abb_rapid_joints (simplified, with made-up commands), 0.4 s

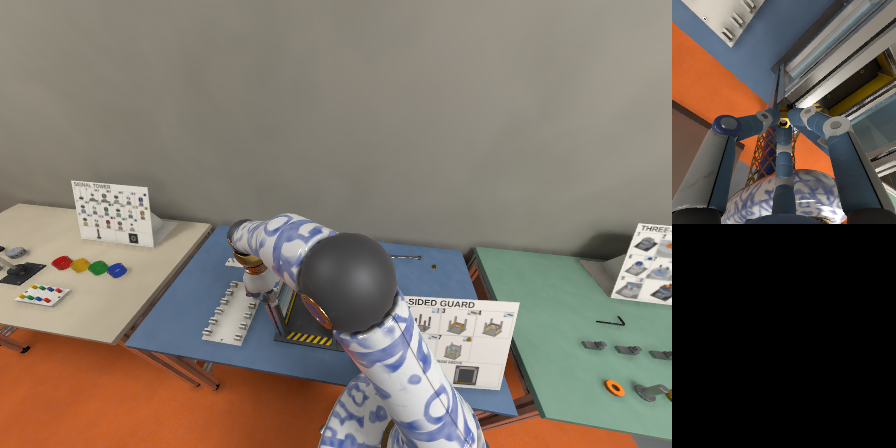R joints -63 29 -8 94 5 57 126, 323 407 259, -1 0 -100, 29 -96 0, 8, tips 0 -13 146, 10 7 146, -10 6 147. Torso joints 581. Base. Camera 23 164 852, 73 12 -67, 16 -99 0
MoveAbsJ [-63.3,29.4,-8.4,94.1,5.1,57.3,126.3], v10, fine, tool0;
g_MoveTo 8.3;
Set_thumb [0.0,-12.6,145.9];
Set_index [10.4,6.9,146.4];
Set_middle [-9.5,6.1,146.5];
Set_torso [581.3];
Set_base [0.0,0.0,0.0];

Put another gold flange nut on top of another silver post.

MoveAbsJ [-67.8,30.0,-14.3,94.0,8.8,57.6,152.0], v60, fine, tool0;
g_MoveTo 12.5;
Set_thumb [0.0,-15.4,146.4];
Set_index [11.7,7.8,146.6];
Set_middle [-11.8,7.6,146.7];
Set_base [0.0,-0.1,0.0];
